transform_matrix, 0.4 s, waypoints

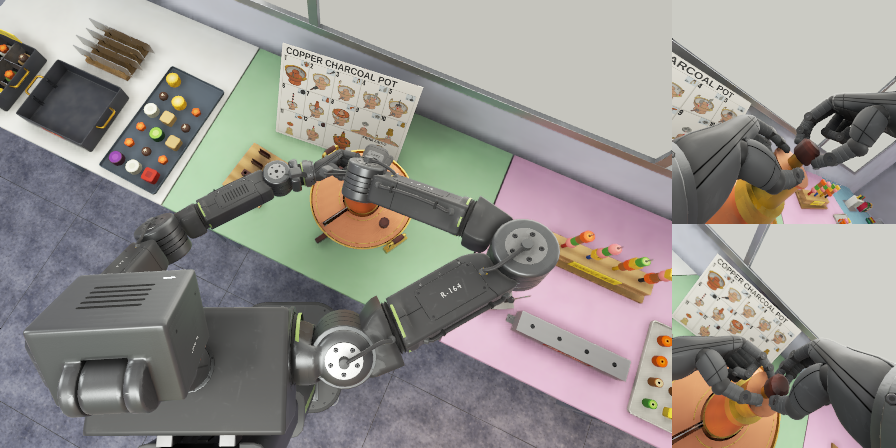R 457 -275 365, 0 0 -100, 92 -39 0, 19, tips 11 23 104, 20 55 105, 5 53 104, -8 34 48, -18 34 44. L 462 -263 333, -43 -90 -4, -90 43 -1, 14, tips 18 -22 104, 16 -60 106, 5 -37 62, -8 -34 55, -17 -33 49. Base. Camera 92 -200 1228, 26 0 -96, -1 -100 0
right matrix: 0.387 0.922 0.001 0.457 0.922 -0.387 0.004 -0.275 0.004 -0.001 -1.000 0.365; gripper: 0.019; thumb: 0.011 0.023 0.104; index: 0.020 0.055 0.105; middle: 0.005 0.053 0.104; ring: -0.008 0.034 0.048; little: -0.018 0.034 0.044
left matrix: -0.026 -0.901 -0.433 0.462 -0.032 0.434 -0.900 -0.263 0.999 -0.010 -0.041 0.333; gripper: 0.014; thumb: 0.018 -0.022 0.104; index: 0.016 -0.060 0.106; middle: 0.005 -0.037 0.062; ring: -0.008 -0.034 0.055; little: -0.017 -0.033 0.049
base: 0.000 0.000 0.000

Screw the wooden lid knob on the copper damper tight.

right matrix: 0.360 0.933 -0.001 0.459 0.933 -0.360 0.003 -0.274 0.002 -0.002 -1.000 0.366; gripper: 0.021; thumb: 0.011 0.022 0.104; index: 0.020 0.057 0.105; middle: 0.005 0.055 0.105; ring: -0.008 0.034 0.049; little: -0.019 0.034 0.044
left matrix: -0.020 -0.901 -0.433 0.462 -0.047 0.433 -0.900 -0.263 0.999 0.002 -0.051 0.325; gripper: 0.016; thumb: 0.013 -0.020 0.105; index: 0.012 -0.060 0.105; middle: 0.005 -0.037 0.061; ring: -0.008 -0.034 0.054; little: -0.018 -0.033 0.048
